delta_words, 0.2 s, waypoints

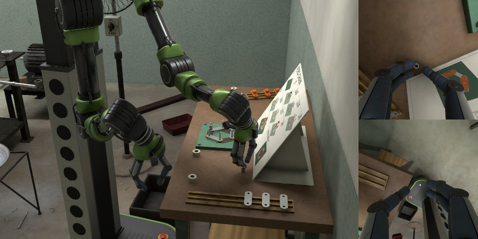R -100 724 1066, 0 100 0, -94 0 -33, 33, tips 0 -26 145, 12 24 146, -12 24 146. L 195 778 1258, 0 100 0, 68 0 74, 15, tips 0 17 145, 12 -16 146, -12 -16 146. Base. Camera 820, -1 44 90, 100 3 0

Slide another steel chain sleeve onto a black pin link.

R right 0 close 1t500501500i500500500m500500500 L left 1 down 19 tipaway 0 open 1t500501500i500500500m500500500 B500500500
